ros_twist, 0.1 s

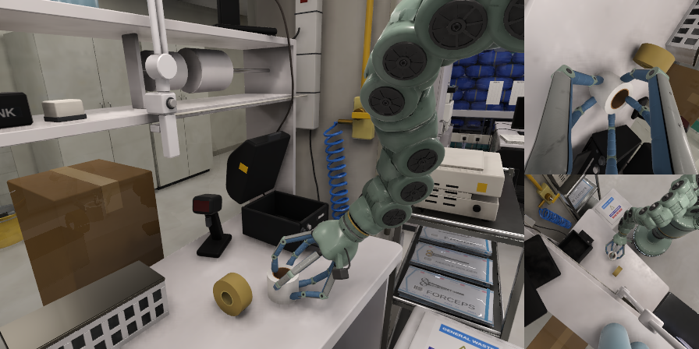R 507 223 890, 36 55 -76, 83 19 53, 58, tips 0 -35 190, 35 -11 191, 20 28 190, -21 30 191, -33 -11 190. Camera -64 380 1331, 94 -17 -31, -19 -98 -3

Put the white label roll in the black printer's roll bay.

twist: {linear: {x: 0.009, y: -0.011, z: 0.100}, angular: {x: 0.00, y: 0.00, z: 0.00}}
gripper: {position: 0.043}
thumb: {thumb_x: 0.000, thumb_y: 0.000, thumb_z: 0.000}
index: {index_x: 0.000, index_y: 0.000, index_z: 0.000}
middle: {middle_x: 0.000, middle_y: 0.000, middle_z: 0.000}
ring: {ring_x: 0.000, ring_y: 0.000, ring_z: 0.000}
little: {little_x: 0.000, little_y: 0.000, little_z: 0.000}
